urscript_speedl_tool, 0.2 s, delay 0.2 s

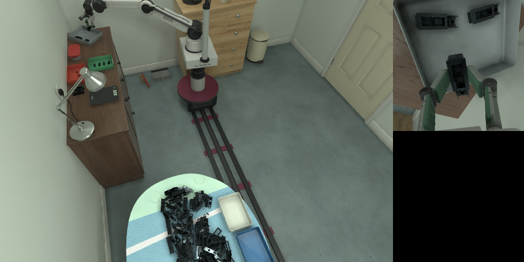R -1008 1239 2111, -33 93 17, -83 -37 41, 30. Base. Camera 2151, 0 81 59, 100 0 0

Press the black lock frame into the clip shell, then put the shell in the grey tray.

speedl(in_tool([0.003, 0.002, 0.009, 0.00, 0.00, 0.00]), a=5)
rq_move(255)
set_base([0.000, 0.000, 0.00])
